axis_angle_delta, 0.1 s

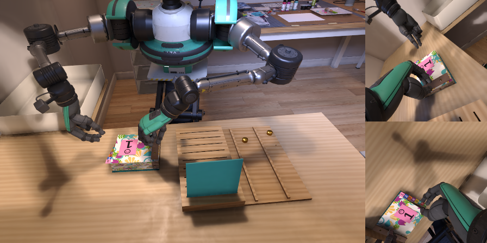R 506 -192 93, -11 73 -67, 11 -66 -74, 12, tips 15 33 124, 24 60 125, 6 60 125, -10 40 66, -21 39 60. L 493 -15 65, 2 -3 -100, -22 98 -3, 6, tips 15 -34 124, 23 -53 125, 6 -57 126, -10 -42 56, -22 -42 51. Base. Camera 990 154 570, -76 -11 -64, -12 99 -3

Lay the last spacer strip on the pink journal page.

right position: 0.0 0.0 0.0; gripper: 1.2; thumb: 0.0 0.0 0.0; index: 0.0 0.0 0.0; middle: 0.0 0.0 0.0; ring: 0.0 0.0 0.0; little: 0.0 0.0 0.0
left position: 0.0 0.0 -0.4; gripper: 0.0; thumb: 0.2 -1.3 -0.4; index: -0.1 0.4 -0.1; middle: 0.0 0.7 -0.3; ring: 0.0 0.0 0.0; little: 0.0 0.0 0.0
base: 0.0 0.0 0.0
